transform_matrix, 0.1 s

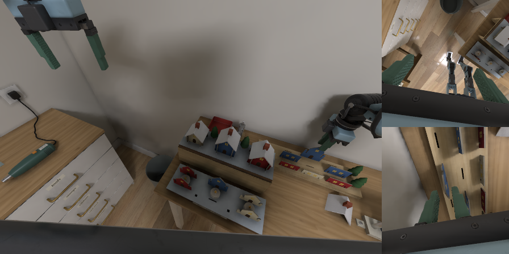R 529 -515 916, 1 0 -100, -93 38 -1, 24. L 471 287 1261, 0 0 -100, 0 -100 0, 110. Base. Camera 129 4 1415, 69 3 -72, 5 -100 0
right matrix: -0.378 -0.926 0.006 0.529 -0.926 0.378 -0.002 -0.515 0.000 -0.007 -1.000 0.916; gripper: 0.024
left matrix: 1.000 0.001 0.005 0.471 0.001 -1.000 -0.001 0.287 0.005 0.001 -1.000 1.261; gripper: 0.110
base: 0.000 0.000 0.000

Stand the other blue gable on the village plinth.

right matrix: -0.378 -0.926 0.007 0.529 -0.926 0.378 -0.002 -0.515 -0.001 -0.007 -1.000 0.896
left matrix: 1.000 0.001 0.005 0.471 0.001 -1.000 -0.001 0.286 0.005 0.001 -1.000 1.261
